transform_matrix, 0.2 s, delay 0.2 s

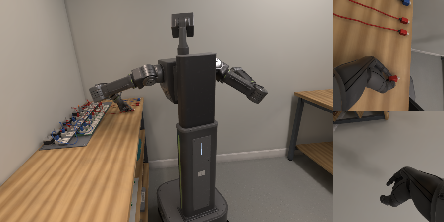R 344 -496 138, 51 -52 -68, 78 61 12, 17, tips 13 19 104, 13 60 105, 5 36 62, -8 34 55, -18 33 50. L 414 285 19, -55 -69 -46, -63 -2 78, 3, tips 13 -27 104, 13 -50 105, 5 -37 57, -8 -35 51, -18 -34 46. Base. Camera -1012 463 526, 89 -29 -36, -33 -94 -6
right matrix: -0.352 0.782 0.514 0.344 0.593 0.611 -0.524 -0.496 -0.724 0.121 -0.679 0.138; gripper: 0.017; thumb: 0.013 0.019 0.104; index: 0.013 0.060 0.105; middle: 0.005 0.036 0.062; ring: -0.008 0.034 0.055; little: -0.018 0.033 0.050
left matrix: 0.544 -0.630 -0.554 0.414 -0.722 -0.015 -0.691 0.285 0.427 0.777 -0.463 0.019; gripper: 0.003; thumb: 0.013 -0.027 0.104; index: 0.013 -0.050 0.105; middle: 0.005 -0.037 0.057; ring: -0.008 -0.035 0.051; little: -0.018 -0.034 0.046
base: 0.000 0.000 0.000

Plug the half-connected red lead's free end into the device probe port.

right matrix: -0.353 0.782 0.513 0.345 0.593 0.611 -0.524 -0.496 -0.723 0.120 -0.680 0.138; gripper: 0.016; little: -0.017 0.033 0.049
left matrix: 0.544 -0.629 -0.554 0.427 -0.722 -0.015 -0.692 0.301 0.427 0.777 -0.462 0.034; gripper: 0.015; thumb: 0.013 -0.021 0.104; index: 0.012 -0.058 0.105; middle: 0.005 -0.037 0.061; ring: -0.008 -0.034 0.054; little: -0.018 -0.033 0.048
